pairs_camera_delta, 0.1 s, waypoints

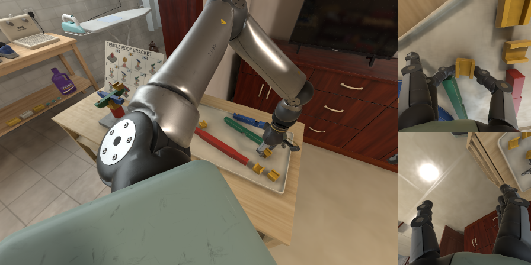R 491 101 317, 0 67 74, -42 -67 61, 126, tips 0 -75 145, 23 74 147, 0 74 147, -23 74 147. L 290 82 692, 1 66 75, -86 38 -33, 27, tips 0 23 144, 23 -88 140, 0 -22 146, -23 -86 142. Base. Head 65 48. Camera 600, 0 -67 -75

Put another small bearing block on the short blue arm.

R: position x=+0 y=+0 z=+0 rotation rx=+0.1 ry=+0.0 rz=-0.1 | L: position x=+0 y=+0 z=-1 grip=-15 thumb thumb_x=+0 thumb_y=-21 thumb_z=-8 index index_x=+0 index_y=-1 index_z=+0 middle middle_x=+0 middle_y=+32 middle_z=-15 ring ring_x=+0 ring_y=+3 ring_z=+2 | base forward=+0 left=+0 turn_left=+0.0
